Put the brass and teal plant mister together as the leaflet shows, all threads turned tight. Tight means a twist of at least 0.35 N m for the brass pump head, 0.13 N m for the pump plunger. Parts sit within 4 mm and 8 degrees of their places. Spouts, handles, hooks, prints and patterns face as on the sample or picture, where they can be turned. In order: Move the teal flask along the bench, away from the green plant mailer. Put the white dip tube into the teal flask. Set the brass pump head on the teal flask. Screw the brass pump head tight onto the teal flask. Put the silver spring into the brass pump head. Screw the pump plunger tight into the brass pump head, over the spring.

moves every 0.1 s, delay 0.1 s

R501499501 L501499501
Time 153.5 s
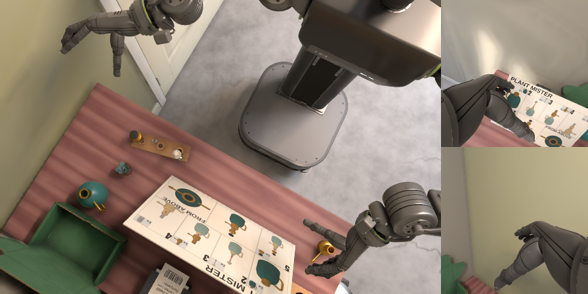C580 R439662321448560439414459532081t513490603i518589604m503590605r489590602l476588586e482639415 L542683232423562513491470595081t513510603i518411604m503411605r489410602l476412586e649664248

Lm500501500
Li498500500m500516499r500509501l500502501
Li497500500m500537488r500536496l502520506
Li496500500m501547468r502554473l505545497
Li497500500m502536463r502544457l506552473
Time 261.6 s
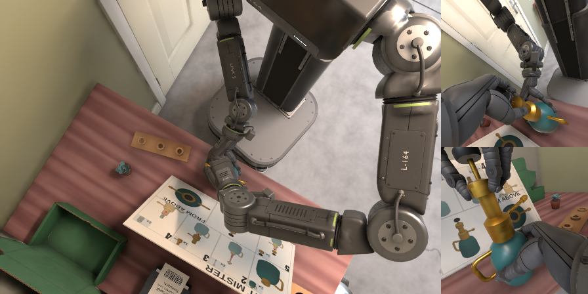C580 R502764274523554419404500473068t515498605i519578606m505579606r491578602l476576592e501718386 L503734274500600501536501407022t519477604i518441606m502443605r489448602l477447591e576663243

Lt490494498i499507498m502504499
hold
Lt490489497i500508498m501506498
Lt489484495i500510498m501507498
Lt490482494i500511497
Lt489482494
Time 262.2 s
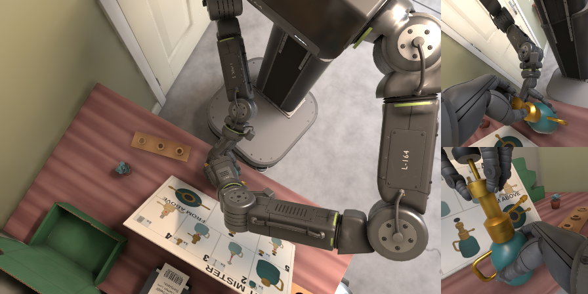C580 R502764274523554419404500473068t515498605i519578606m505579606r491578602l476576592e501718386 L503734274500600501536501407023t517478604i518442605m503442606r489448602l477447591e576663243

Rt497523501i499486501m499493500r500496500 L498500500499499501500t494491498i499505499m501504499e499497499
R501500500t499500500i500499500m500499500r500500501 L498500500499497501500t500501500i499500500m500501500
R500499501t500499500i500501500m500501500r500501500l500501500 L498500500499493500500t500501500i500499500m500499500r500499500l500499500
R500498502t499499500i500501500m500501500r500502500l500502499 L498500500500488500500t499502500i500498500m500498500r500498500l500498500
R500498503t499499500i500501500m500502500r500502500l500503499 L499497500500485500500t499502500i500498500m500497500r500497500l500497500
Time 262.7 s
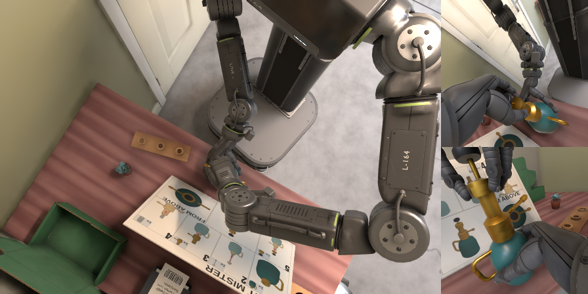C580 R502764274523554419404500473073t516495605i519580605m505581606r491579603l476576591e501718386 L503734274500600500540500408026t519480604i518441606m503441606r489447602l477446591e576662243

R500497504t499499500i500502500m500502500r500503500l500503499 L500492501500485500500t499503500i500497500m500497500r500496500l500496500
R499496506t498496499i499506500m500508500r500509500l500509496 L500484501500485500500t497509500i500492500m500492500r500487500l500487500
R497495512t498496499i498507499m499507500r499508500l500508496 L500476502500483500500t496513500i499486499m500488499r500487500l499482500
R495493519i498506499r499506499l500507496 L500470502500480500500t496514500i499486499m500488499r500483500l500483499
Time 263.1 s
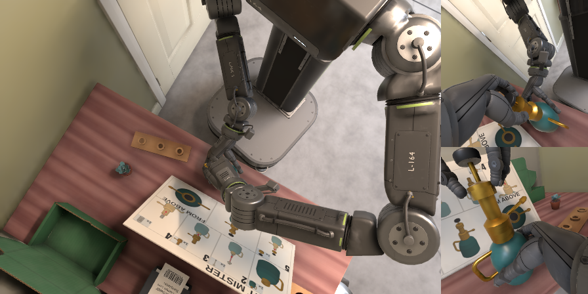C580 R502764275524554419404500472081t514492604i519586605m505586606r491586603l476582589e501718387 L503731274500600501555500416039t517486605i518434606m503435606r489438603l477437592e580660242

R492491528i499502499m499502499l500504498 L500468502500478500500t497509500i499492500r500488500e517479497
R490489536 L500467502500478500500i500498500m500496500e515479498
R488487542 L500466502500478500500e517478498
R489487541m499500500 L500469502500480500500
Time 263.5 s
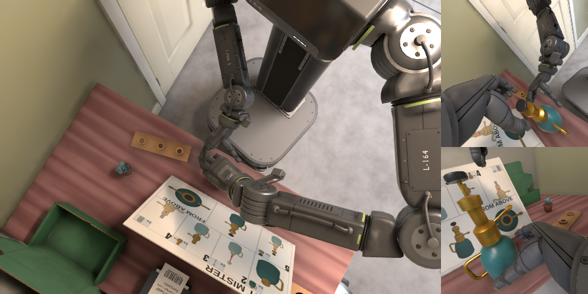C580 R499761284524554419404500472081t513489603i518589604m504589605r490590602l476587586e499718395 L503721274500600500573500431060t513497605i517424605m503425605r489424603l477424591e585654241

R490489534 L500474502500483500500
R493492523e489495522 L500482501500487501500
R496496513
L500495501
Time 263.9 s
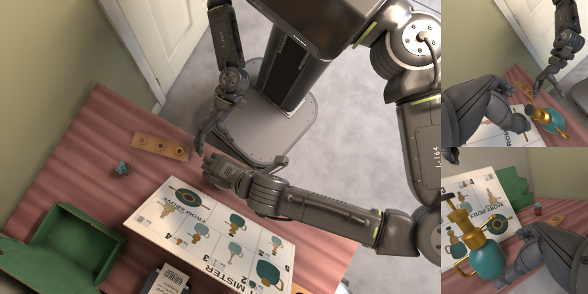C580 R497758294524554419404500472081t513489603i518589604m503589605r490590602l476588586e495716406 L503714274500600500583500445060t513497605i518424605m503424605r489424603l477424591e589649241

L500498501500499500500
hold
hold
hold
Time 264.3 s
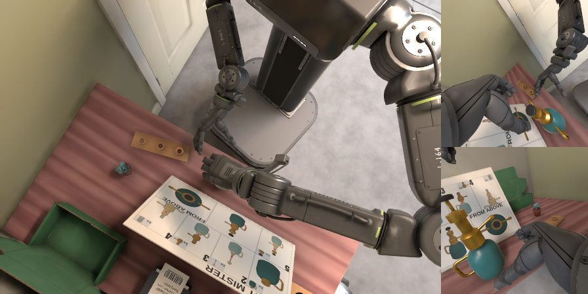C580 R496758295524554419404500472081t513489603i518589604m503589605r490590602l476588586e494715408 L502713274499600500585501448060t513497605i518424605m503424605r489424603l477424591e590649241

hold
hold
hold
hold
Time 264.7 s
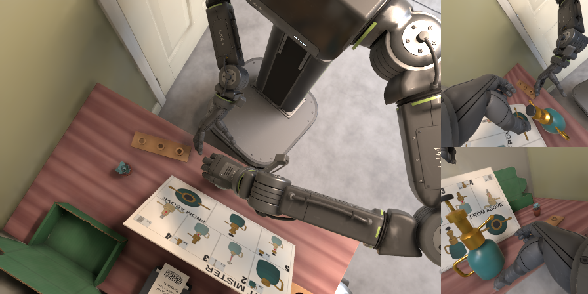C580 R496758295524554419404500472081t513489603i518589604m503589605r490590602l476588586e494715408 L502713274499600500585501447060t513497605i518424605m503424605r489424603l477424591e590649241

R500499501
